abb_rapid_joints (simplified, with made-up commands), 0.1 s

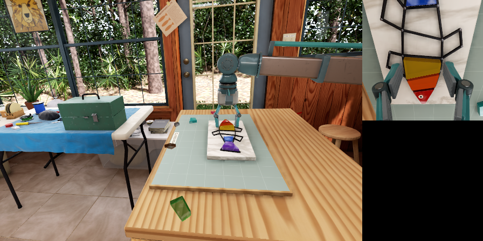R joints 18 95 139 152 0 -95 -99, 759 -234 54, 0 0 -100, 99 -16 0, 61. Torso joints 603. Base. Camera 944 466 346, -1 -93 -36, -100 3 -6
MoveAbsJ [18.3,95.2,138.5,152.0,0.1,-95.4,-99.2], v10, fine, tool0;
g_MoveTo 61.4;
Set_torso [602.9];
Set_base [0.0,0.0,0.0];

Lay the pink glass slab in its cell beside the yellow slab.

MoveAbsJ [19.4,96.3,141.7,155.0,0.1,-96.5,-94.7], v150, fine, tool0;
g_MoveTo 44.3;
Set_base [0.0,0.2,0.0];
